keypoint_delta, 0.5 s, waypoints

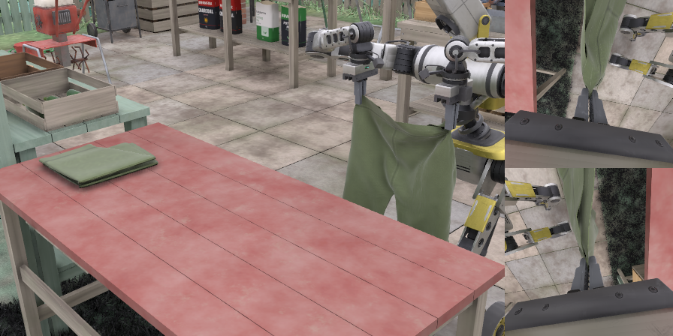R 315 598 1861, 2 100 0, -75 1 -67, 4. L 523 597 1614, 0 100 -1, 75 0 66, 5. Base. Camera 1609, -1 40 92, 100 3 0

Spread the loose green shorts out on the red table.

R500500500503499503497499497 L500500500497499497504499503 B500500500
